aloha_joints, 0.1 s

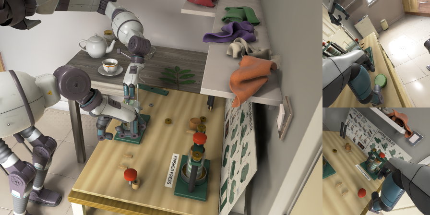R joints 104 70 -77 119 69 -60 32, 687 -276 231, 2 1 -100, 93 37 2, 29, tips 24 24 134, 25 92 135, 8 54 93. L joints 84 68 -77 119 96 -50 -41, 552 202 48, 0 -2 -100, -14 99 -2, 30, tips 24 -23 135, 24 -93 137, 9 -54 93. Torso joints 451. Base. Camera 935 -907 841, -16 80 -58, 97 24 6
[1.468, 1.180, -1.344, 2.069, 1.675, -0.868, -0.723, 0.25, 0.024, -0.023, 0.135, 0.024, -0.093, 0.137, 0.009, -0.054, 0.093, 1.824, 1.217, -1.343, 2.077, 1.199, -1.049, 0.551, 0.24, 0.024, 0.024, 0.134, 0.025, 0.092, 0.135, 0.008, 0.054, 0.093, 0.451, 0.000, 0.000, 0.000]

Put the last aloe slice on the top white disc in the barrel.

[1.465, 1.166, -1.346, 2.058, 1.690, -0.884, -0.753, 0.25, 0.024, -0.023, 0.134, 0.024, -0.093, 0.137, 0.009, -0.054, 0.093, 1.823, 1.217, -1.343, 2.076, 1.200, -1.048, 0.551, 0.24, 0.024, 0.024, 0.134, 0.025, 0.092, 0.135, 0.008, 0.054, 0.093, 0.452, 0.000, 0.000, 0.000]
